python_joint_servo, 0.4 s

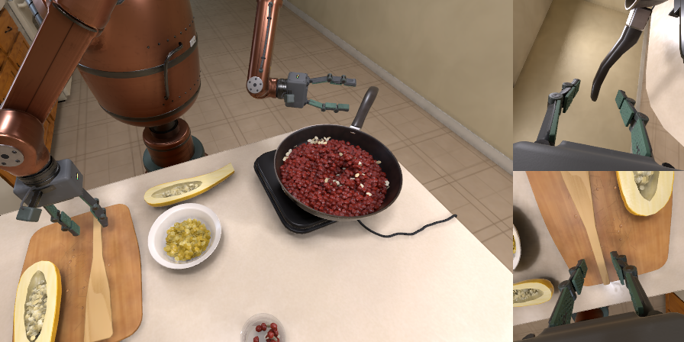R joints 118 33 134 139 93 47 85, 248 -555 981, -1 0 -100, -70 -71 0, 52. L joints 109 13 -129 94 -155 93 -125, 717 71 1070, 98 20 1, 0 2 -100, 76. Torso joints 463. Camera 760 -699 1548, -27 60 -75, 92 40 -1
right.servo_j([2.057, 0.585, 2.339, 2.418, 1.618, 0.820, 1.483])
right.gripper.move(0.052)
left.servo_j([1.902, 0.235, -2.243, 1.635, -2.698, 1.620, -2.178])
left.gripper.move(0.076)
torso.move(0.463)

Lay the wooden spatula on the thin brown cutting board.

right.servo_j([2.178, 0.526, 2.142, 2.429, 1.364, 0.896, 1.620])
left.servo_j([1.901, 0.235, -2.243, 1.634, -2.698, 1.619, -2.179])
